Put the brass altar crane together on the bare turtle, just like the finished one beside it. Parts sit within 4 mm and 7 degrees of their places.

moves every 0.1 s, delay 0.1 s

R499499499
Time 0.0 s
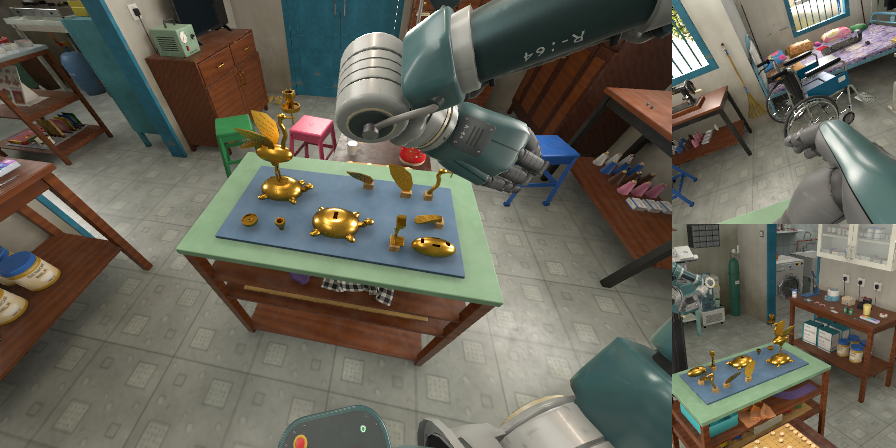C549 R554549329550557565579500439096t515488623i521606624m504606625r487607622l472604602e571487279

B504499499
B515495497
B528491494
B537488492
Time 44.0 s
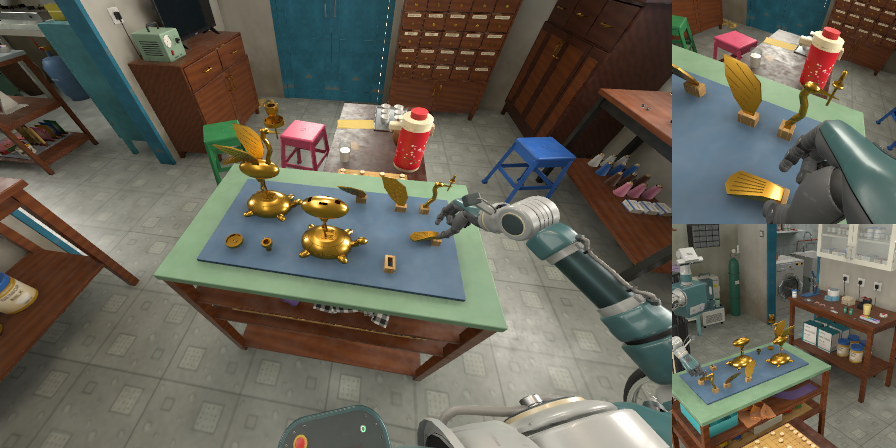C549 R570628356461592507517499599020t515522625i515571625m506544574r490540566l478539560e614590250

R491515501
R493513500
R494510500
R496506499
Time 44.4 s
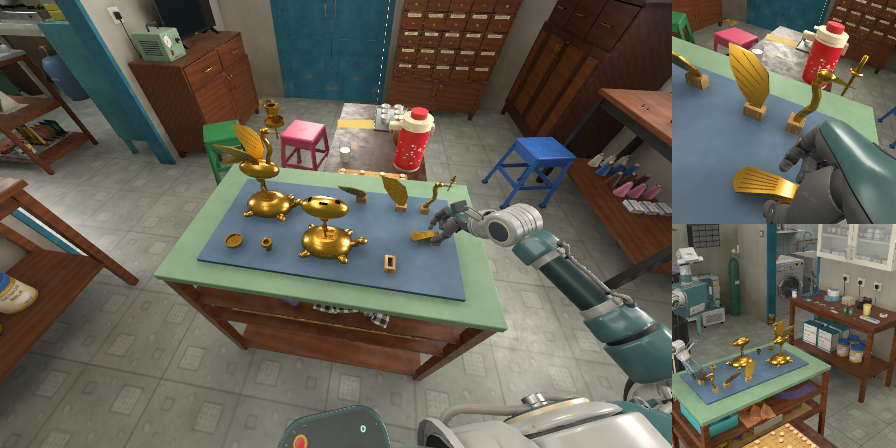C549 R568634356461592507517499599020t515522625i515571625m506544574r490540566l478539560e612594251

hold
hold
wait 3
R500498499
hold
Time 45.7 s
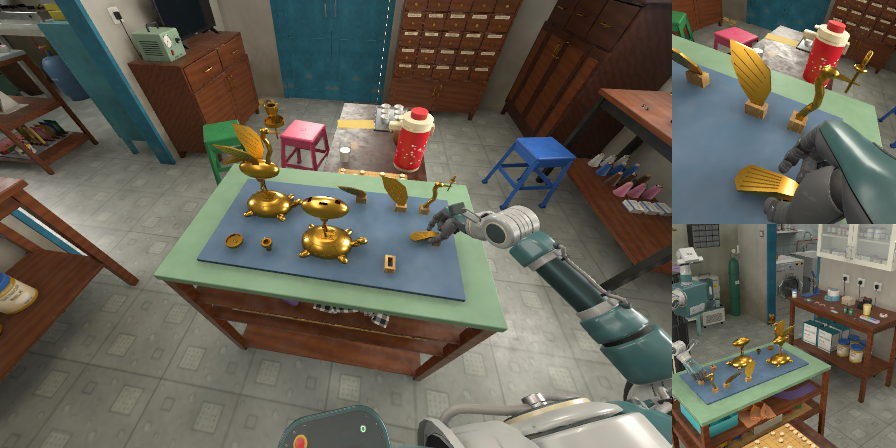C549 R567635356461592507517499599015t515527625i515569625m506543574r490540566l478539560e611595251

Rt500505500
Rt500500499i500495500
Rt500499499i500495500
Rt500508498i500494499
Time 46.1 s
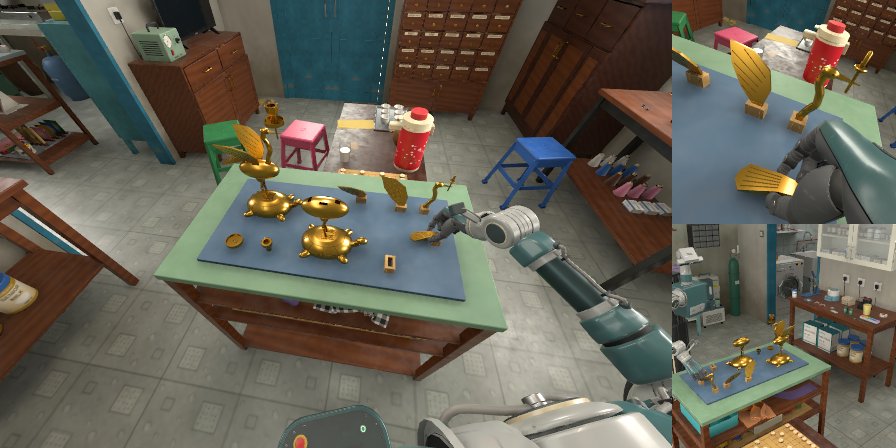C549 R567635356461592507517499599009t515530625i515565626m506543574r490540566l478539560e611595251

Rt502520495i502486495m500500497r500500498l501501498
Rt503530489i504477490r500500497
R499492499t503530488i505474488m500500497l501500497
R499479500i505473488m500500497r500500497l501500497
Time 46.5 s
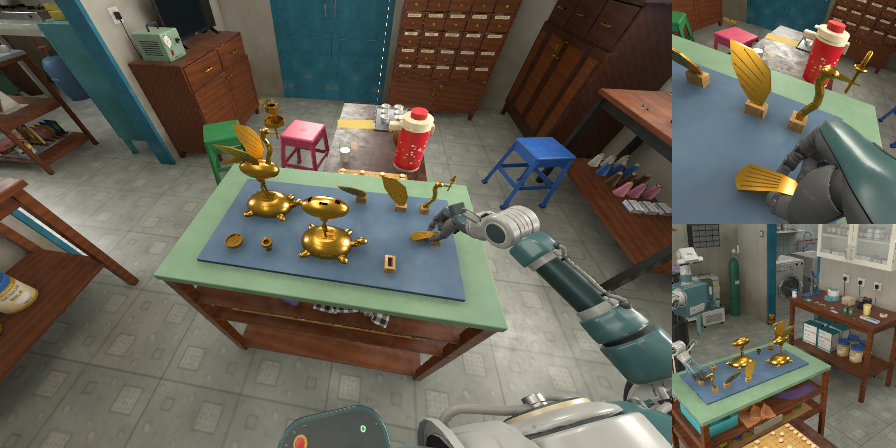C549 R567635356461592507517499599007t515532624i515563625m506544572r490540565l479540558e611595251

R493465500m500500497r500500497
R484456499t503529488m500500497l500500498
R475454499m500500497r500500497l500500498
R468456499
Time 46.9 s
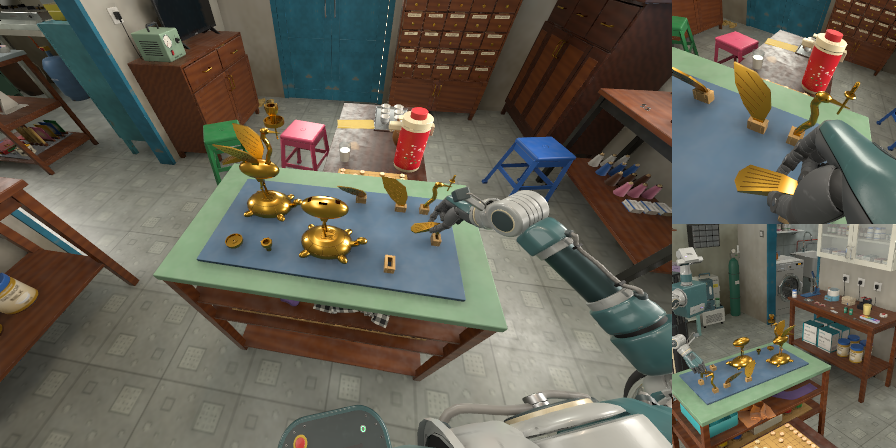C549 R564623357461592507517499599006t515532624i516562625m506544569r490540561l479540555e613590254

R464458499m500500497r500501497l500501498
R462459498500500501500
R462460498t504529488m500500497r500501498l500501498
R461461498
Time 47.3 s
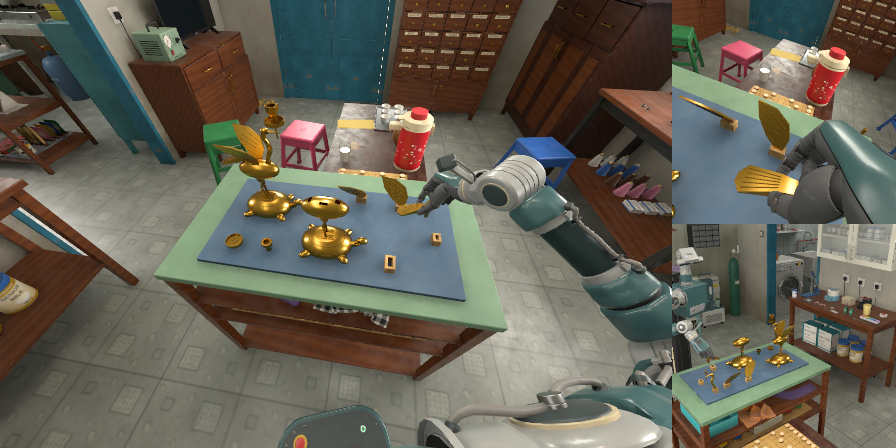C549 R552607357462592508517499599006t514532624i516562625m506544566r490540559l479540553e611587265

R458464499
R454468499500500501500m500501498r500501499l500501499
R451475499
R449481498
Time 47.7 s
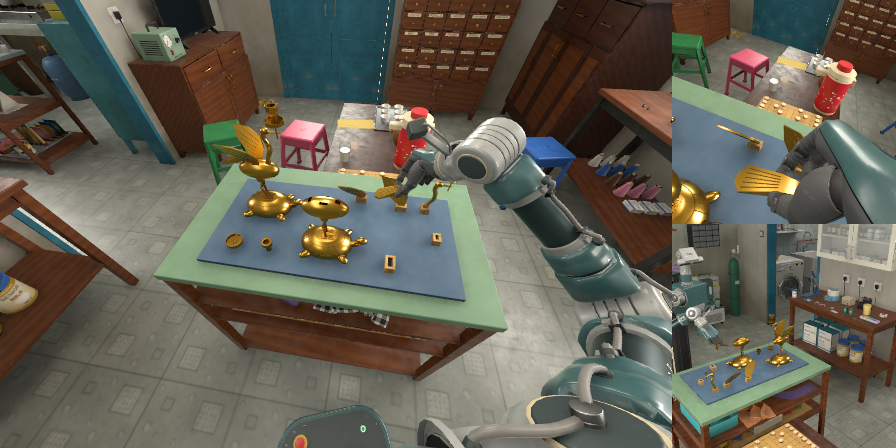C549 R533591356460592507518500598006t514532624i516562625m506544563r490541557l478541552e602590282

R447488498501499501500t505529488r499501499
R446493498
R446497498
R445498498500500501500
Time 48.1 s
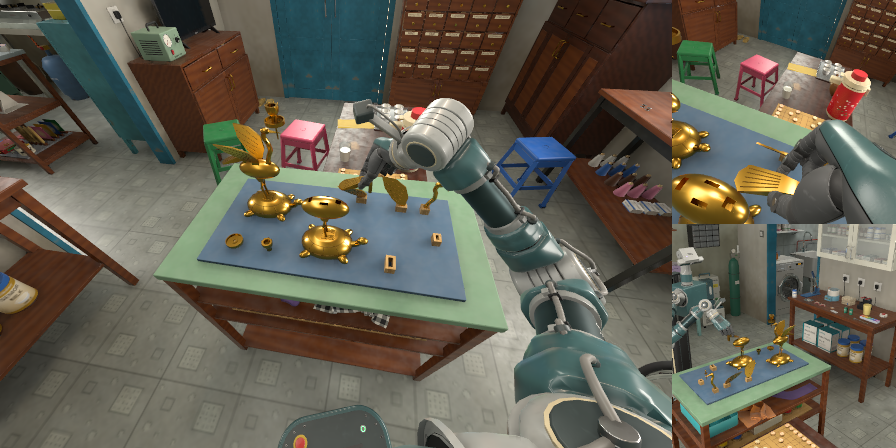C549 R512586356459591507517500599006t515532624i516562625m506545562r490542556l478542551e586592298

R446499498
R447499498
R455502498
R467508498501500501500
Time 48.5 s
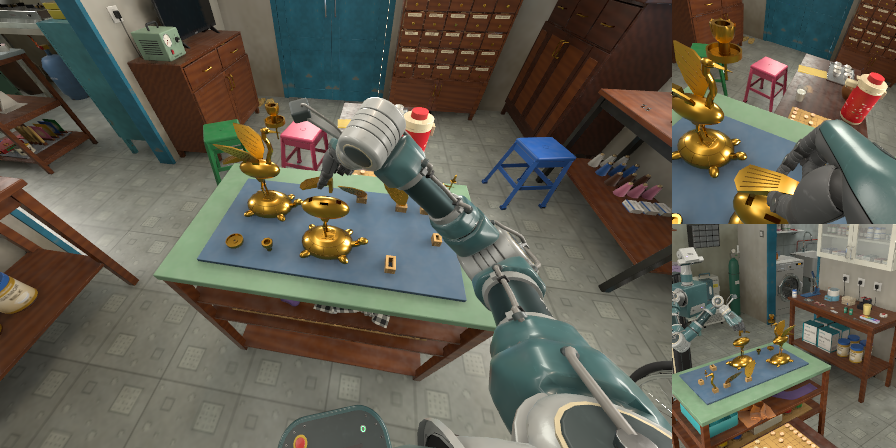C549 R492586356459591507517500599007t515532624i516562625m506545562r490542556l478542551e567593309

R482509498
R493505499
R498501499
hold
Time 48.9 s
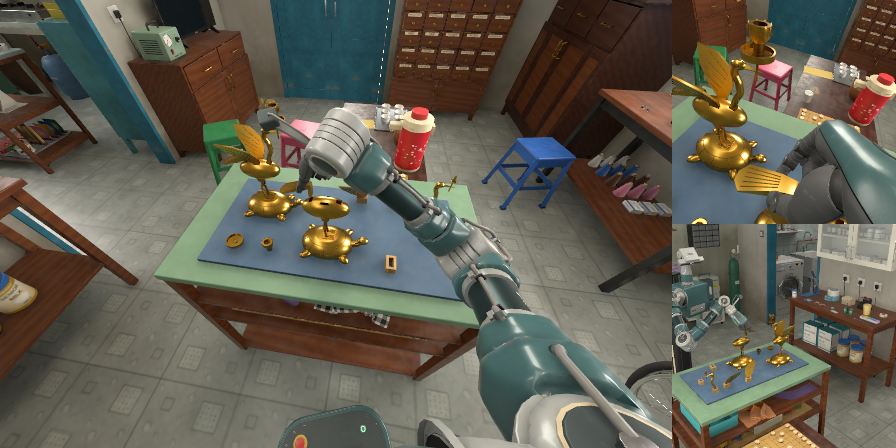C549 R480588356458590508517499599007t515532624i516562625m506545562r490542556l478542551e560595310

hold
hold
hold
R499500499499502501500
R499502499
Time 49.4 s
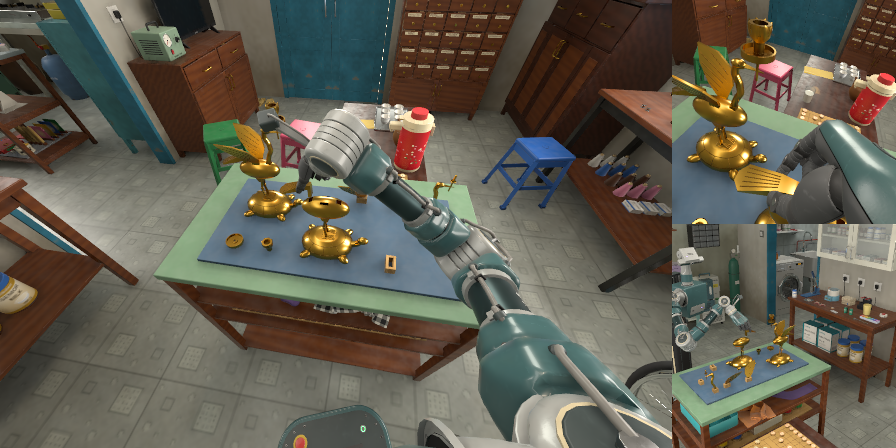C549 R480589356458590508517499599007t515532624i516562625m506545562r490542556l478542551e560595310

R499504499
R499504498
R499504498
R499505499
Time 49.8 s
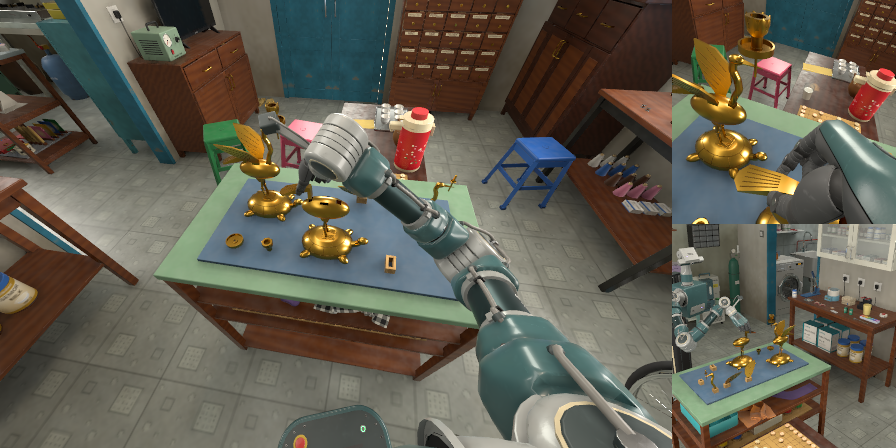C549 R480590356457590508519501598007t515532624i516562625m506545562r490542556l478542551e560596310

R499505499e504500499
R500505499
R500504499
R499505498
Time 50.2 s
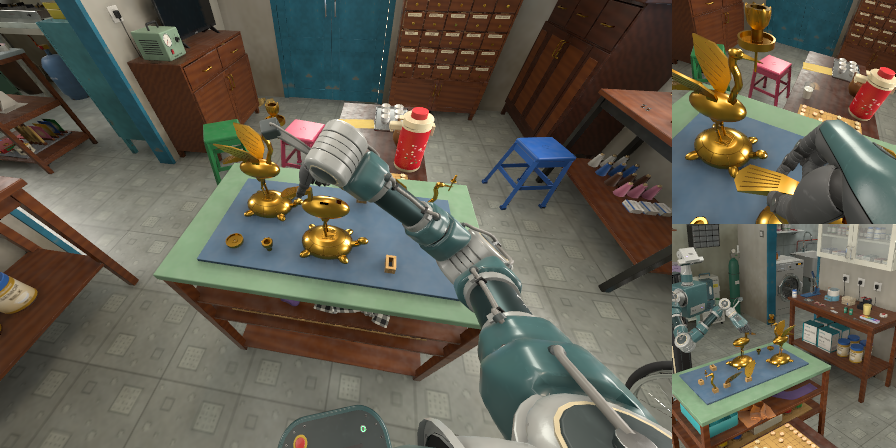C549 R480593356457590508519501598007t515532624i516562625m506545562r490542556l478542551e561597309

R499505498
R499505499
R499504499
R499504499
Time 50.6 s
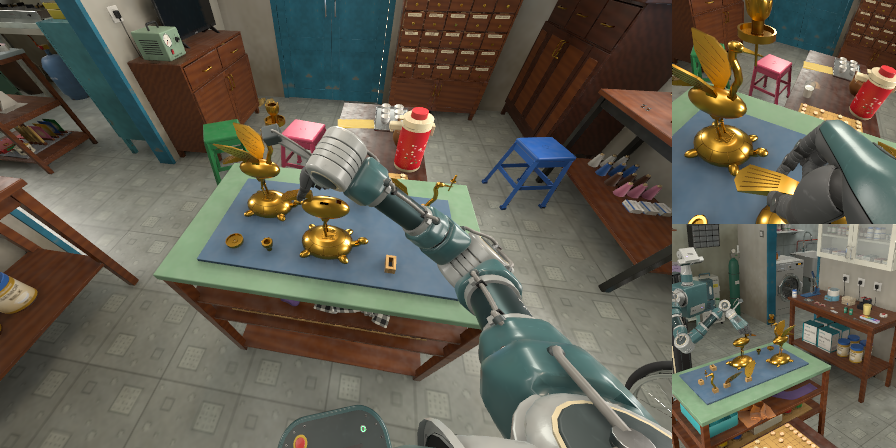C549 R480595356457590508519501598007t515532624i516562625m506545562r490542556l478542551e562598308

R499505499
R499504498
hold
hold
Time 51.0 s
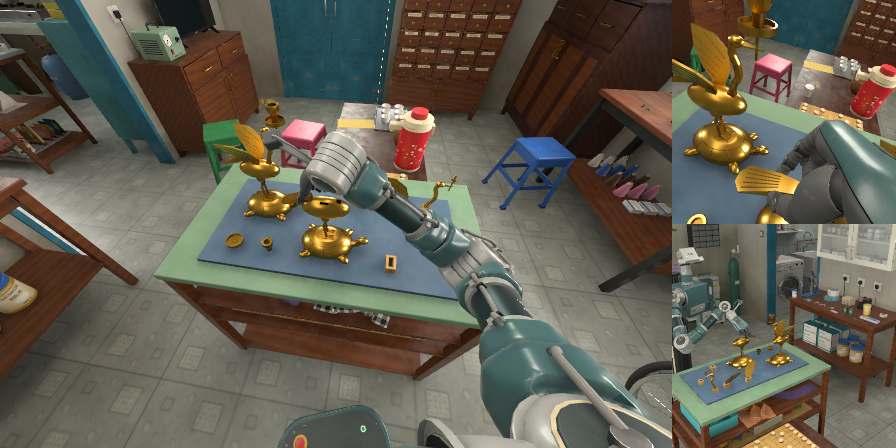C549 R480597356457590508519500598006t515532624i516562625m506545562r490542556l478542551e562599307

hold
Rt503515495i502486495
R499500499t499500500i500499500
Rt500499500i500501500
Rt500498500i500501500
Rt500498500i500502500
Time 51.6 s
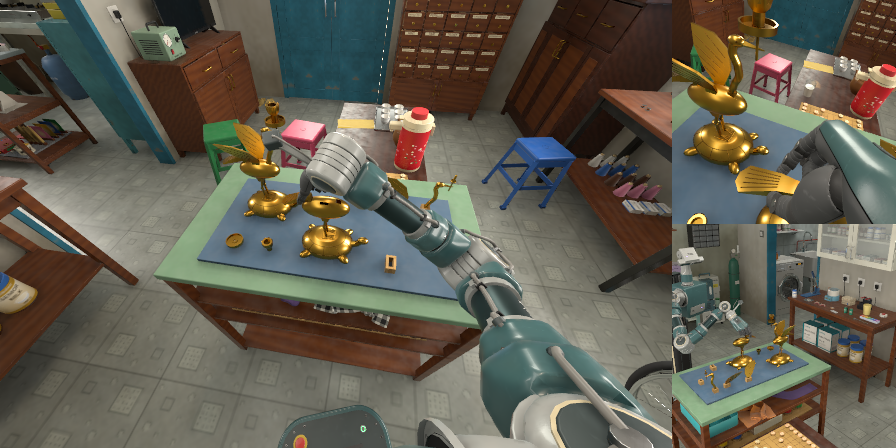C549 R480597356457590508519501598009t515531625i516564626m506545562r490542556l478542551e562599307

Rt500498500i500502500
Rt500491500i500508500m500499504r500500503l501498502
Rt500491500m500498507r500499504l500499503
Ri499506500m500498508r500498507l501498506
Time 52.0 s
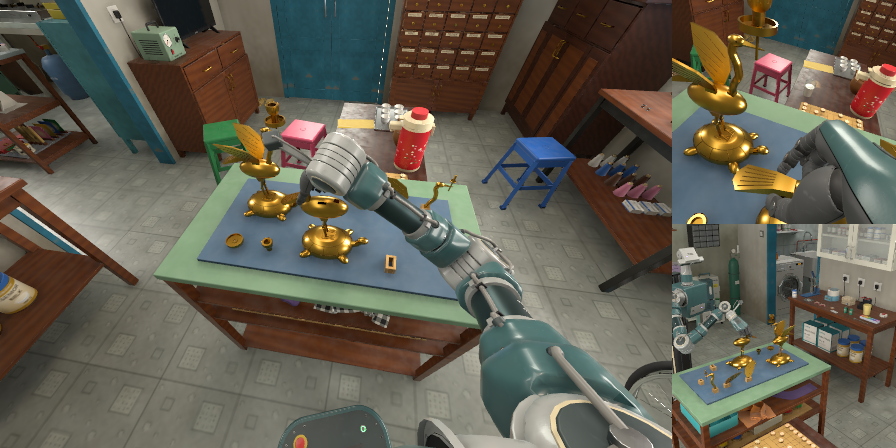C549 R480597356457590508519501598012t515529625i516566626m506545562r490542556l478542551e562599307

Rm500499507
Rm500501505r500500504l500500503
Rm500500502r500500502l500500502
Rm500501502r500500502l500500502
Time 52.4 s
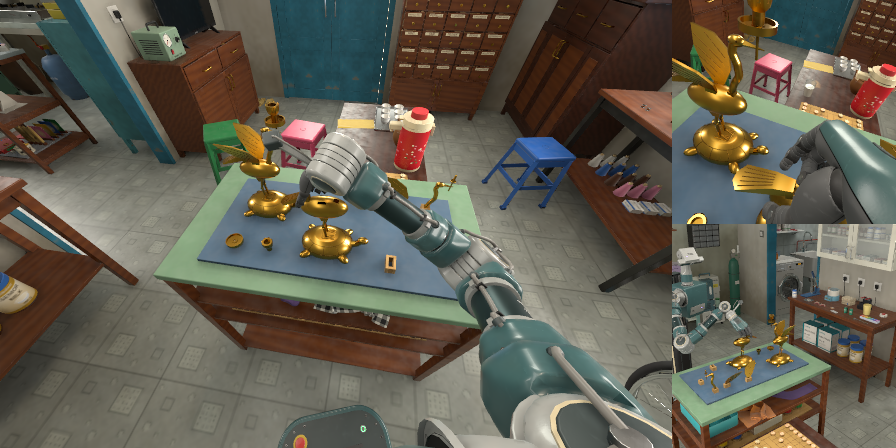C549 R480597356457590508519501598023t515521625i515573626m506543572r490540563l479540557e562599307

Rr500500502l501499502
R501496499r500500502
R504491498
R506486497
R507483497
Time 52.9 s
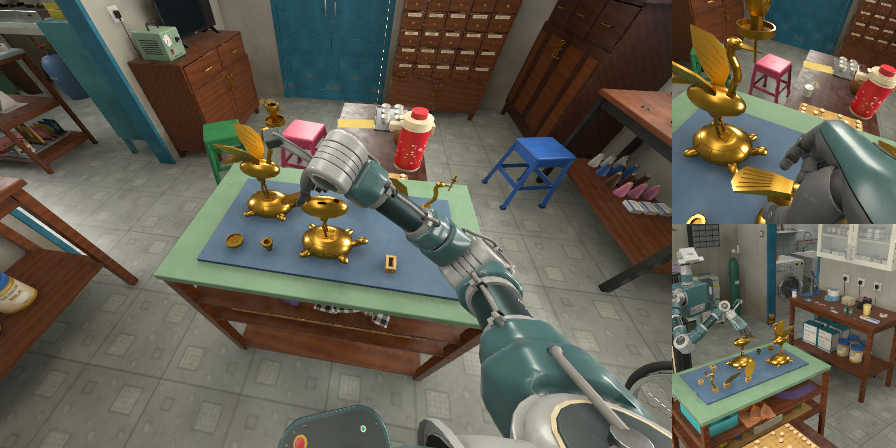C549 R481595356457590508519501598024t515520625i515574626m506544574r490540566l479539560e563598307

R506486498
R503492499
R500498499
hold
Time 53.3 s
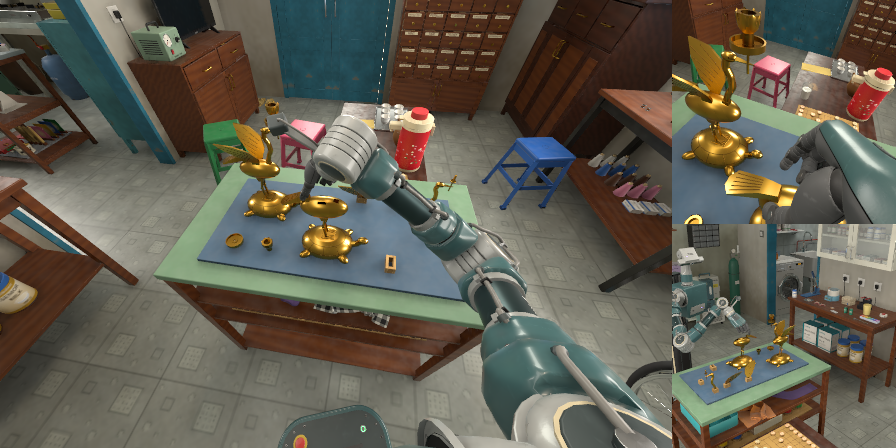C549 R483590355457590508519500598024t515520625i515574626m506544574r490540566l479539560e563596309

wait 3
Rt500497501i501505501m500500505
Rt500487502i502514502m499505523
Rt500476500i505523500m498528544
Rt501474498i506523498m499552544
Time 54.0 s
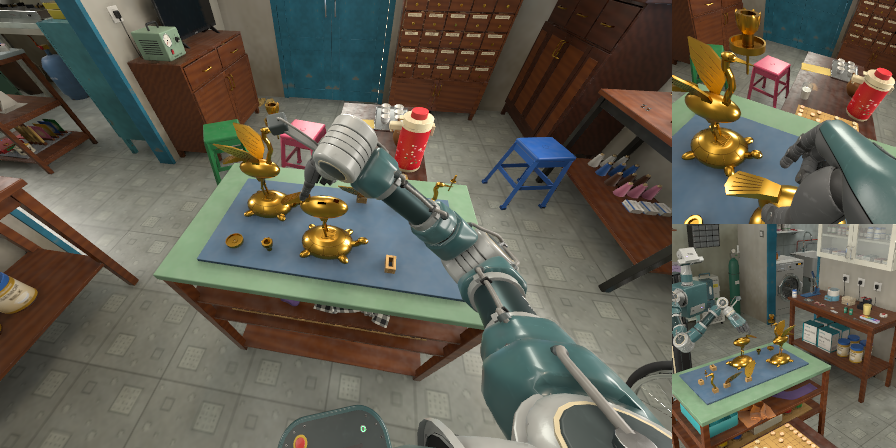C549 R483590356457590508519501598030t515516626i516579627m506543581r490540566l479539560e563596309

Rt500479497i506519497m500553529
Ri504510498m502538509
Ri503505499m502519501
Ri501501500
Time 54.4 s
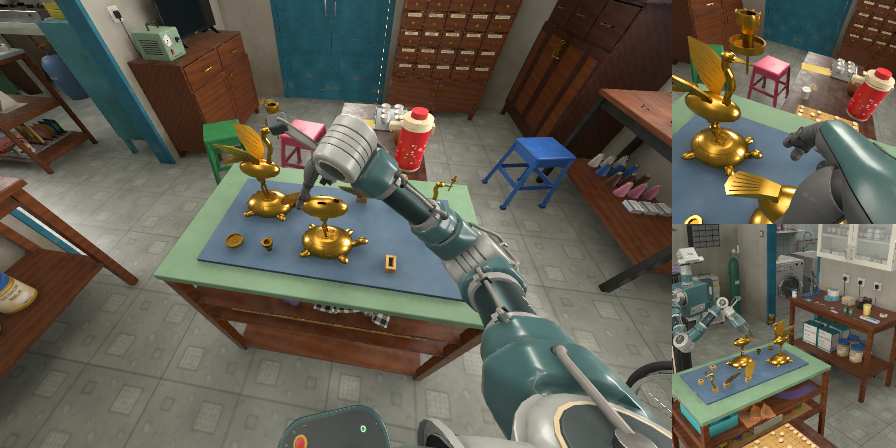C549 R483590356457590508519501598094t515490624i522603625m505594626r490540566l479539560e563596309

hold
R500499499501498499500t500507502i500497501m500498500
R505498503503489497500t500513501i500492501m500491499
R509496507506479494500t500515501i500489501m500488500
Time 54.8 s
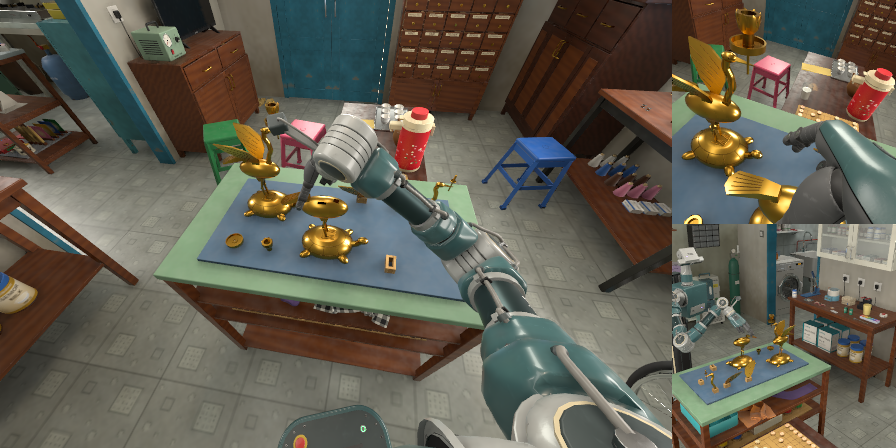C549 R483590356458590508518500598096t515489623i524605624m506606626r490540566l479539560e564596309

R512496510507472492500t500511500i500488500m500488500
R512497511508469491500t500510500i500489500m500488500
R511499511509469491500t500512500i500489500m500488500
R511499511509469491500t500514500i500488500m500488500
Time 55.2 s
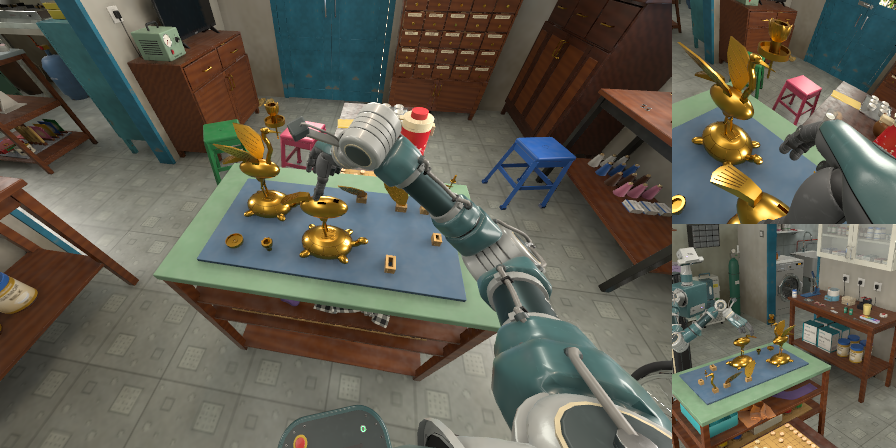C549 R488589359466594502481491598072t515505625i524591625m506592625r490540566l479539560e573592307

R511499511509469491500t500511500i500489500m500488500
R512499511509468491500t500510500i500488500m500488500
R512500510509468490500t500509500i500488500m500488500
R512501510509469490500t500509500i500488500m500488500
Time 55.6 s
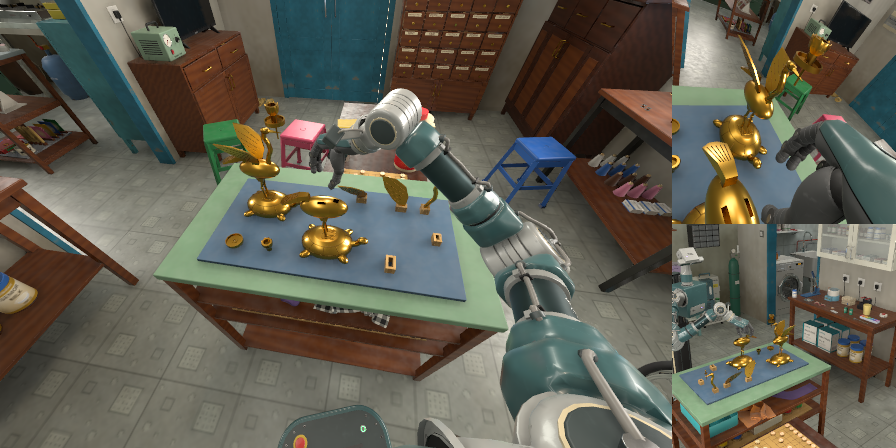C549 R494589364478598501439486578043t515519625i524577626m506577625r490540566l479539560e578588306

R511502509509469490500t501500500i500498500m500499500
R511503509509468491500t501508498i500495499m500496499r500500499l500500499
R511505509509468491500t500502500i500497500m500497500r500499500l500501500
R511507509509468490500t500504500i500495500m500495500r500499500l500501500
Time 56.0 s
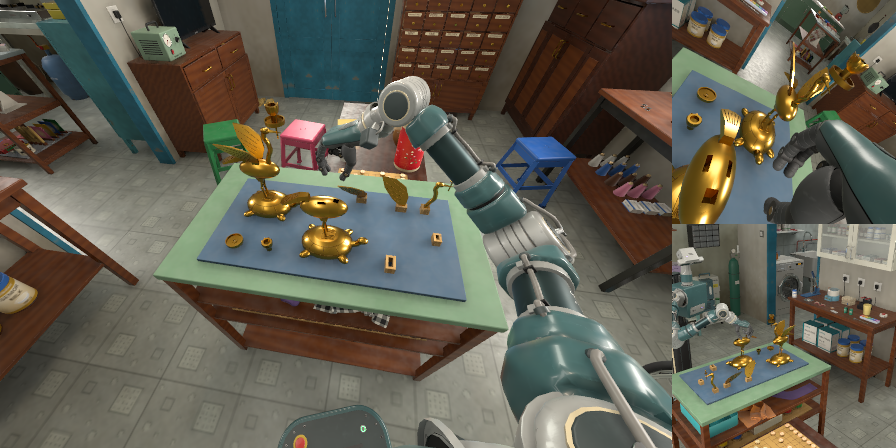C549 R499590369490599506409489540029t515525624i524568625m506569625r490540566l479539559e577583308

R510507508509468490500t500499500i500499500m500499500r500500501l500500501
R510508507509468490500t501512497i499494498m500494498r500501498l500500499
R510510507509469490500t500501500i500499500m500499500r500501500l500499500
R509511507509469490500t500504499i500497499m500497499r500500499
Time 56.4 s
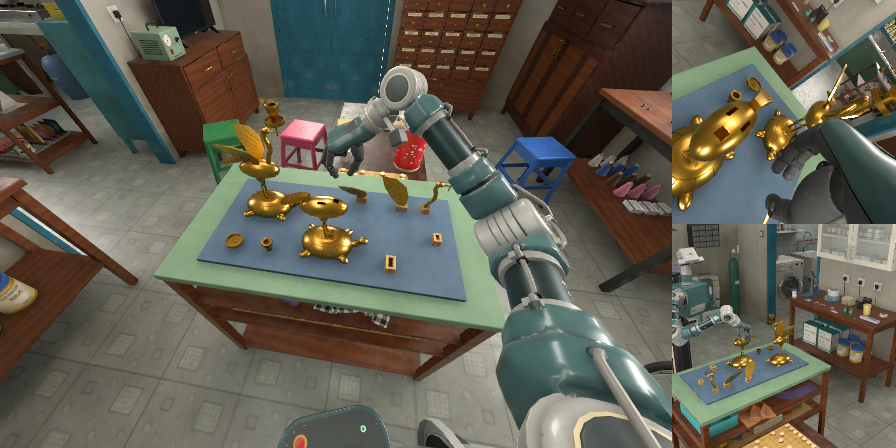C549 R504593373498599514400498500021t515529624i524564625m506565625r490540566l478539560e573580312

R509512506509468490500t500508498i500495499m500496499r500500498l501500498
R509512505509468490500t500497501i500502501m500501501r500500501l501500500
R509512505509468490500r500500501
R508512505509469490500
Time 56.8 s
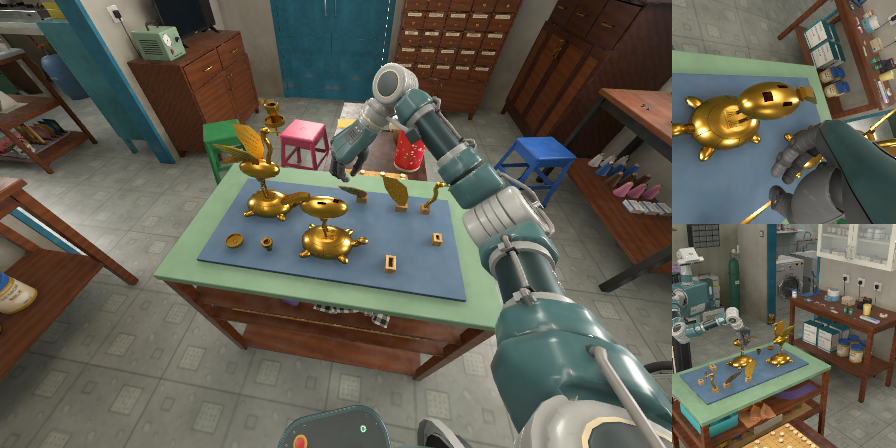C549 R509599377502596528414516452007t516538622i523559624m506560624r490540564l479539558e568576315

R508513505509469490500
R509513505509469490500
R508514506508468490500
R507514506508468490500
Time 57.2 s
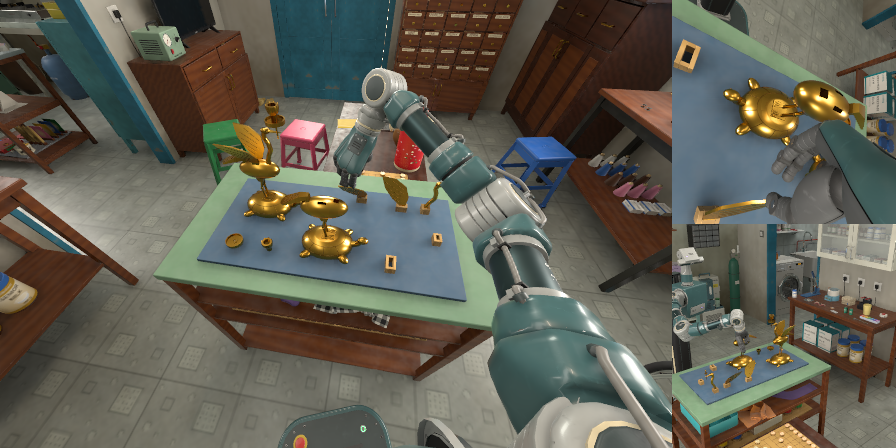C549 R513604380500591541446534423018t515530624i523564626m506563626r490540566l479539559e565574317

R506515507509469490500e498494502
R505516507508472491500
R503519509505482494500
R499520511
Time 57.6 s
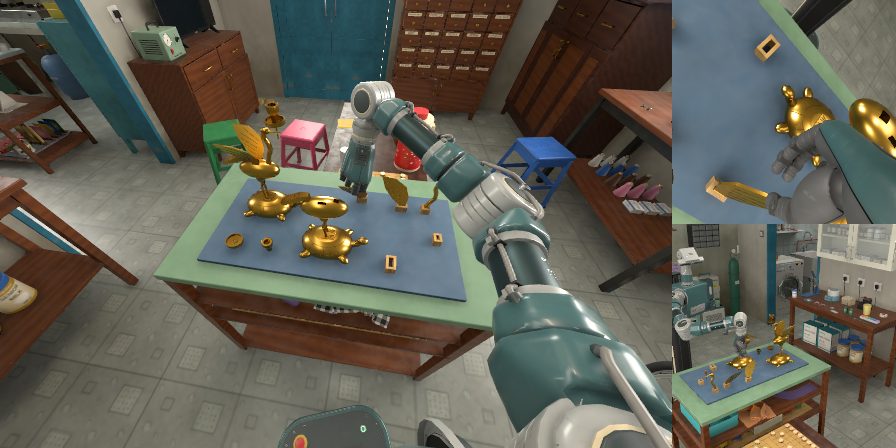C549 R515611383492587549489548413018t515530624i523564626m506563626r490540566l479539559e564572318

R499513507
hold
hold
R499499498
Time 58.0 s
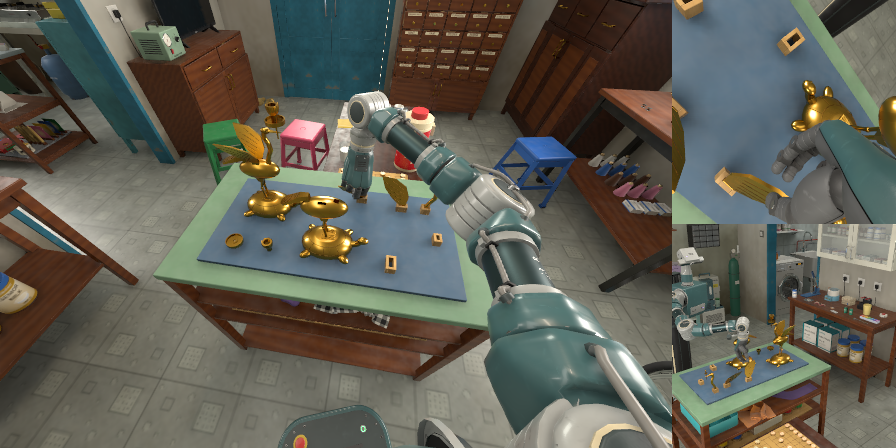C549 R515616386490586550495550413018t515530624i523564626m506563626r490540566l479539559e561573318

R499500499
hold
R499503500
R497508503
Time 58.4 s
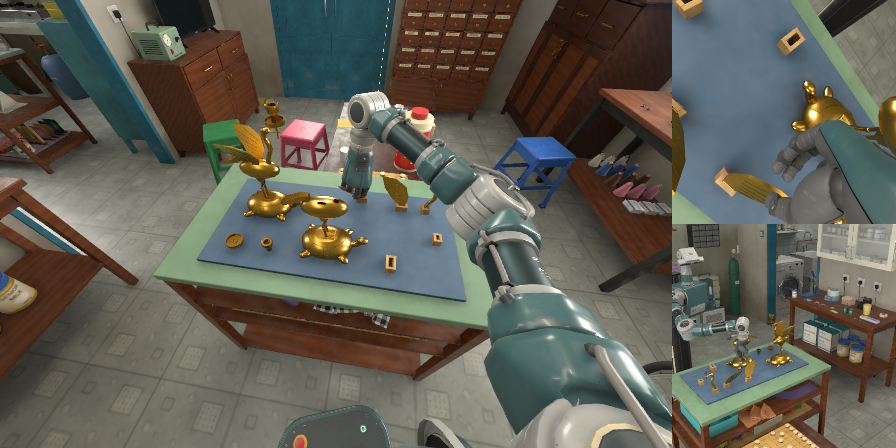C549 R515616387490586550495550413018t515530624i523564626m506563626r490540566l479539559e561573318

R496514506499501499500
R496517508
R497517508499500500500
R498513506
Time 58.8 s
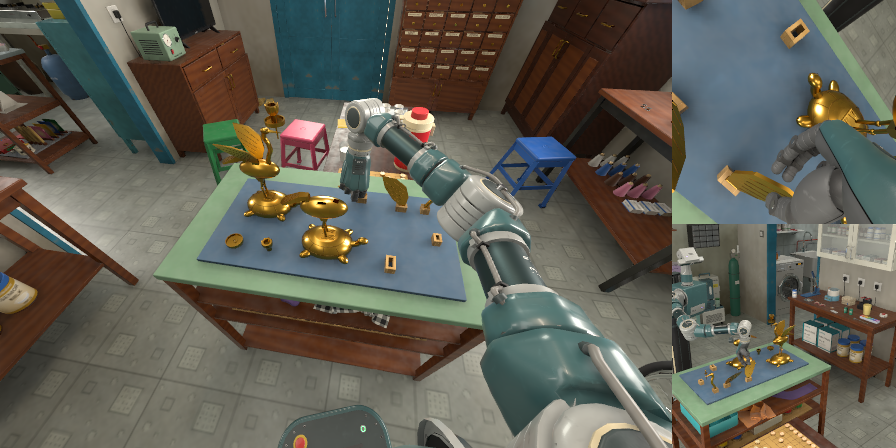C549 R514622389492587549495549413018t515530624i523564626m506563626r490540566l479539559e557574319

R499508504
R499503501
hold
hold
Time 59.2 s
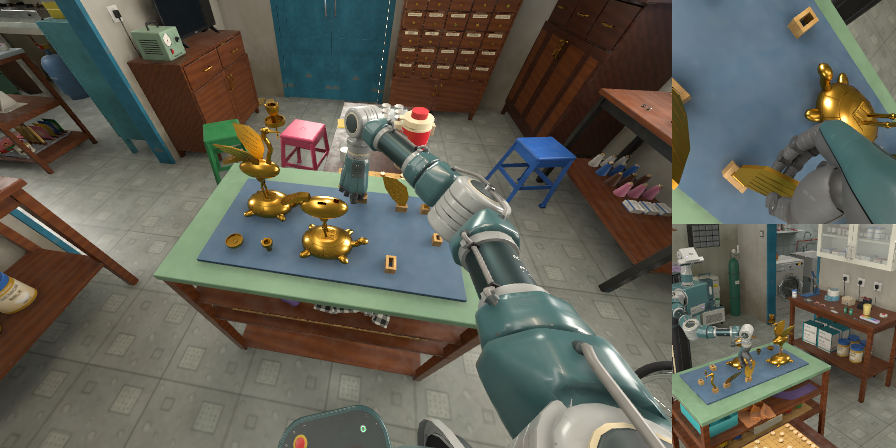C549 R514626392491587548495548413018t515530624i523564626m506563626r490540566l479539559e554575320

hold
Rt500506500i500494500m500494500
hold
Ri500493500m500494500
Rt500505500i500493500m500494500
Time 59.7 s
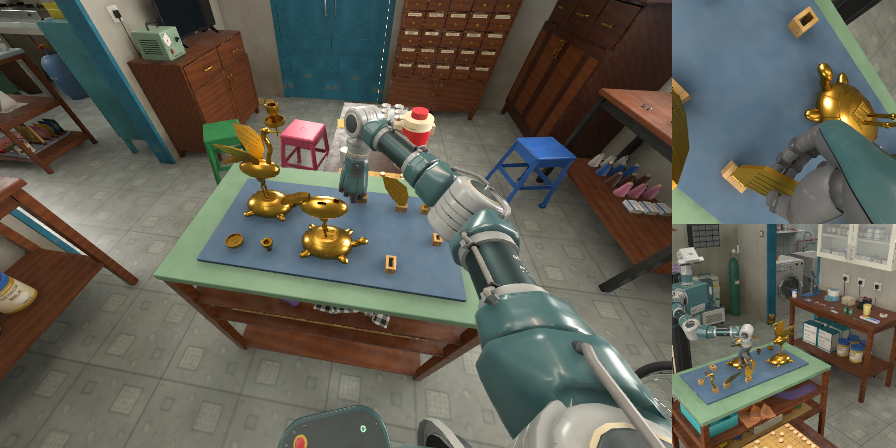C549 R514626392491587549495548413014t515532625i523561626m506561626r490540566l479539559e554575320

Rt500504500i500493500m500494500
Rt499505500i500494499m500494499
R499492499t500505498i499495498m500497498
R499480499t502518492i498490495m499493495r500500498l500501498
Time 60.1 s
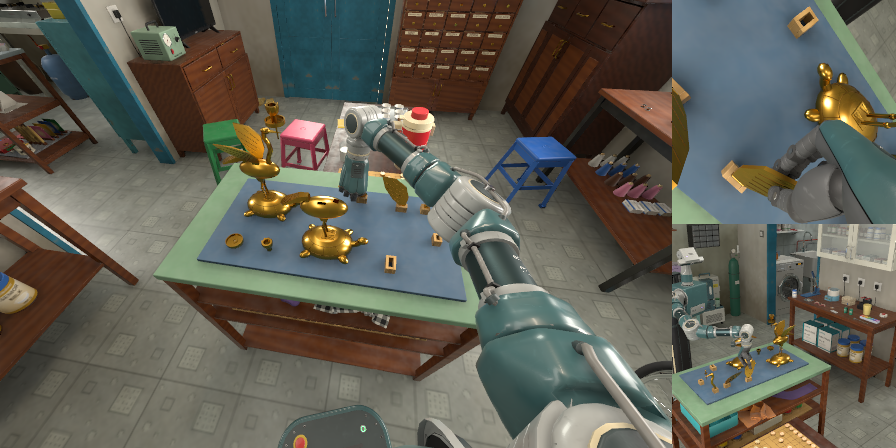C549 R514626391491587548495548413001t515537625i524554627m507553626r490540566l479539559e554575320

R499465498t503529486i496485493m499488493r500500497l500500497
R499454497t504531484i496484492m498487492l501500497
R496449493i496484492m498486492r500500497l501500497
R491451486t503530485r500500497e501479504
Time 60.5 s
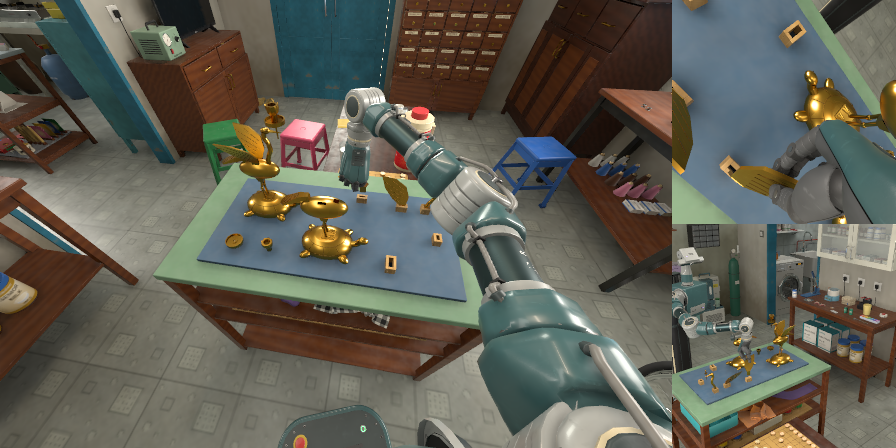C549 R514614391491587549495548413000t516539624i524553625m509552625r490540563l479539557e554570320

R486457477500500499500i494486494l500500498e507477502
R480465469t505530485m498484491r500500497l500500498e512474500
R476472462499500499500e512474499
R474476459r500501497l500501498
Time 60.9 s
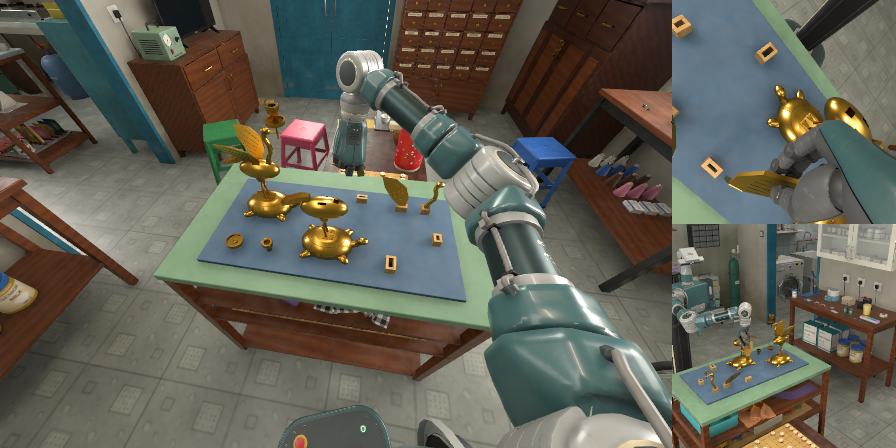C549 R509596383492587549496549413000t514539624i526551625m506553625r490540560l479539554e558560321

R474478459498500499500
R473479459t506530485i494486493l500501498
R473478459
R473478459499500499500t507530485i493485493r500501499l500501499
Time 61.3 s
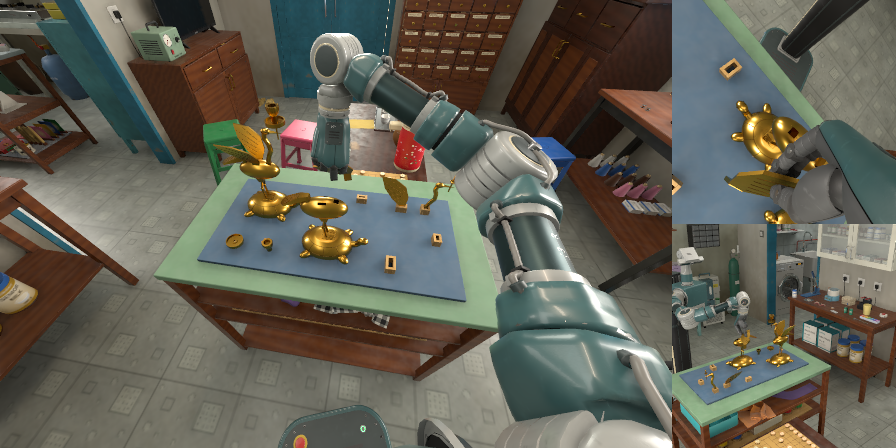C549 R498587367493588547496547412000t515539624i526551625m507553625r490541558l479540552e559556321

R473478459
R474479460
R479488467499500500500r499501499e504451495
R485501477
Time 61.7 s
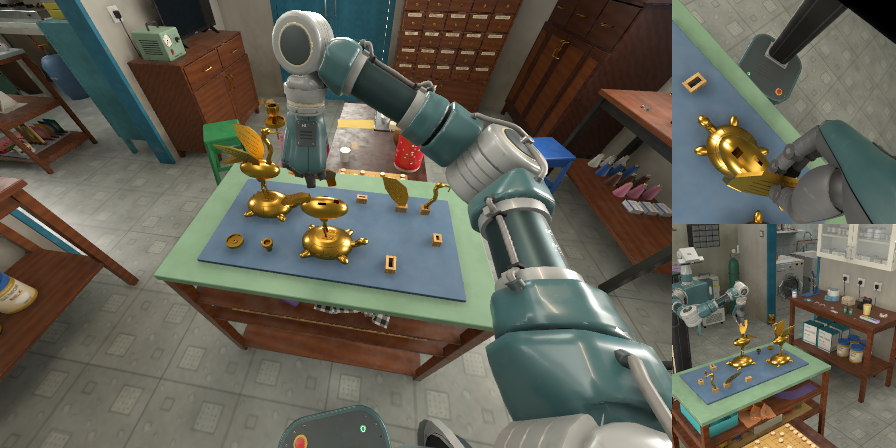C549 R487578351494588547497547412000t515539624i528550625m507553625r490542557l478541551e555553322

R494507487
hold
Rt508531484i492485492r500501500
hold
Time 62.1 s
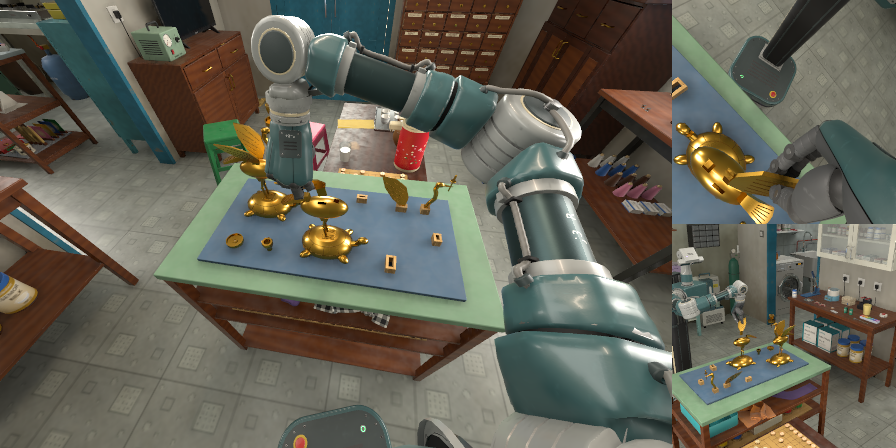C549 R483578344494588546497546411000t515539624i527550625m507553625r490542556l478541551e557542321

hold
R499499500499505502500
R499499501497510505500t506530485m498488493
R500500502496513507500
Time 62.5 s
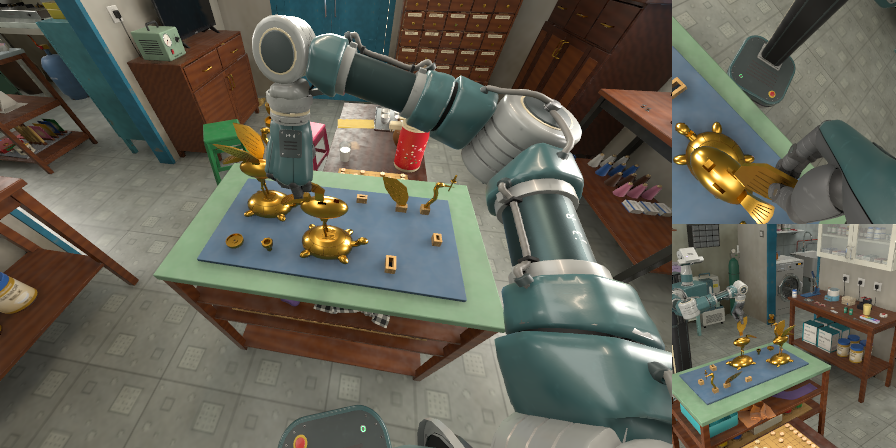C549 R483578345494589546494545411000t517540624i521553626m507551624r490543556l478541551e557543321

R500499501497512507500
R499499500498507505500
hold
hold
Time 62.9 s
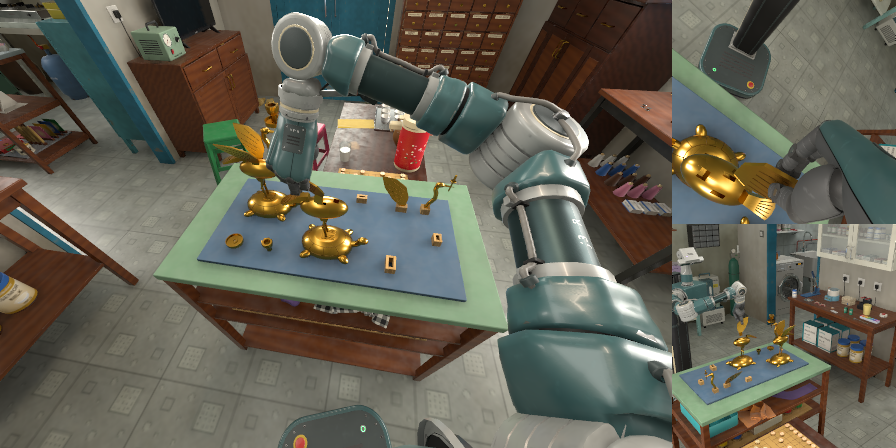C549 R483578345493590543477540411000t517540624i521553626m507551624r490543556l478541551e560545320

hold
Rt504530485
hold
hold
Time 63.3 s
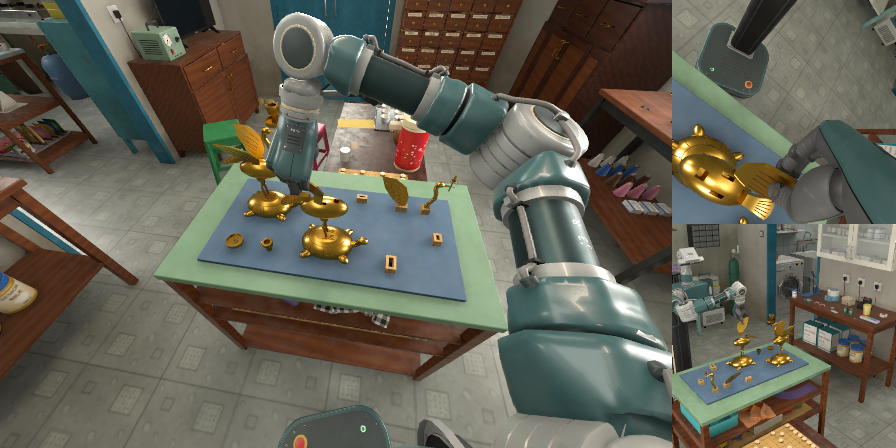C549 R483579345492590542476540411000t517540624i521553626m507551624r490543556l478541551e561545320

hold
R499499498500496496500
R499499498500491492500
R498499498501488491500
R498500499501488491500t503530485i498482492e486487501
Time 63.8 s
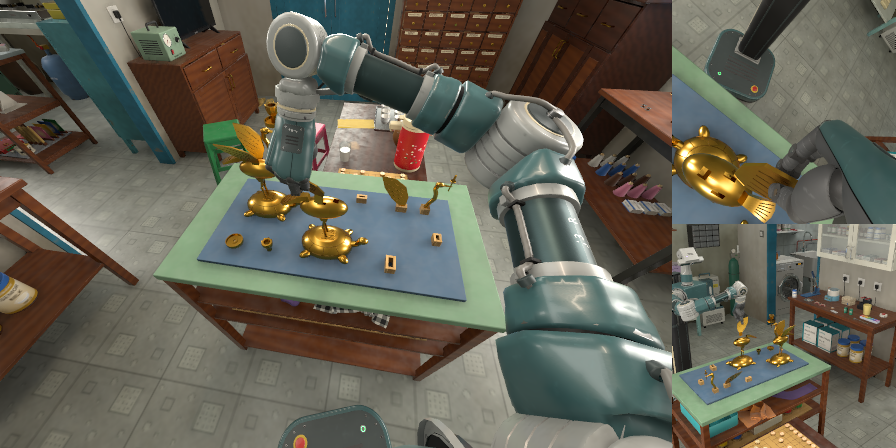C549 R483578345494591542484540410000t517540624i521553626m507551624r490543556l478541551e558544321

R499500498500488491500e486482500
R499499498500490491500e486480499
R499499498500493495500i494486494m497485492
hold
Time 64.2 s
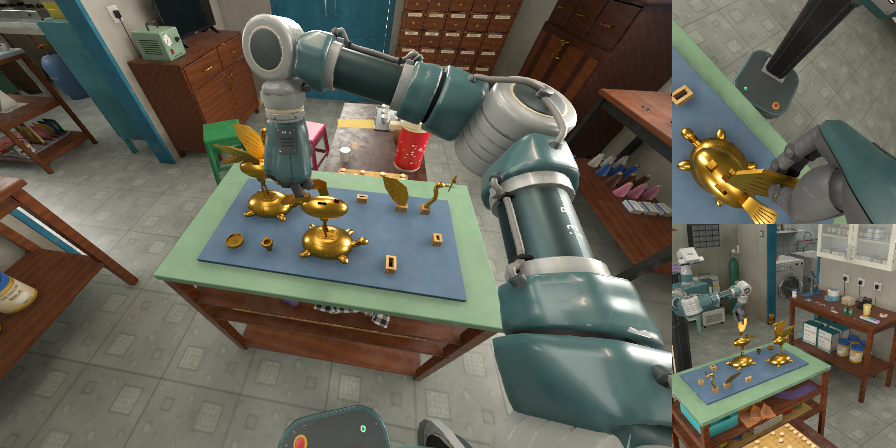C549 R483579345499591541505541409000t516539624i527550625m508553625r490543556l478541551e552538321

R500499499500500500500
Rm496484490
hold
hold
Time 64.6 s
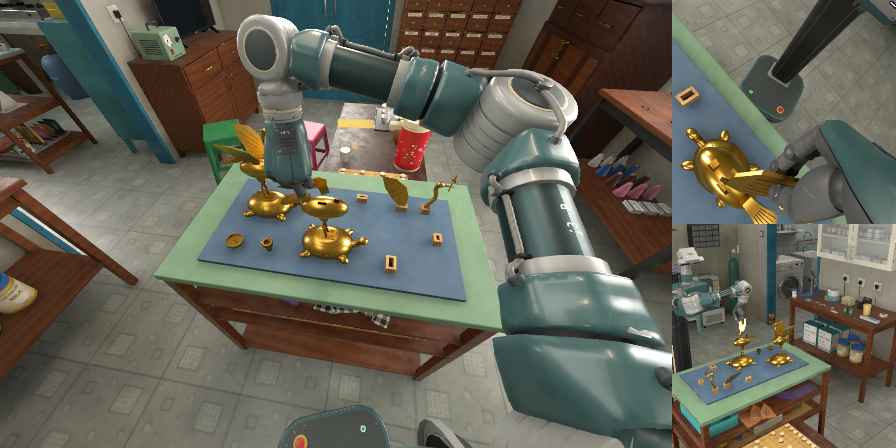C549 R483579345499591541507541409000t516539624i528550625m509553626r490543556l478541551e552537321

hold
R499500499500505504500
R499499499500510507500t506530485i492487493
R501499499499512509500
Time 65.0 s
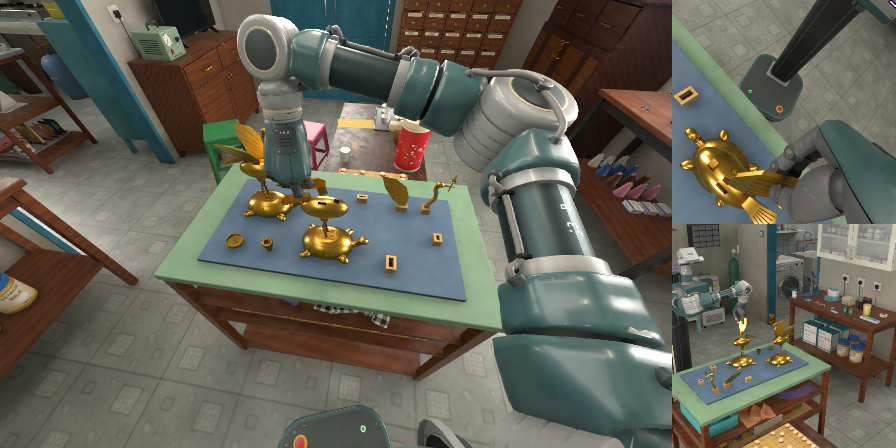C549 R483579345499591541506541409000t515539624i528550625m506553625r490543556l478541551e553537321

R500499499499512510500
R499500499499512510500i498482492m499487493e517505497
R499499499500512509500
R499499499500507505500
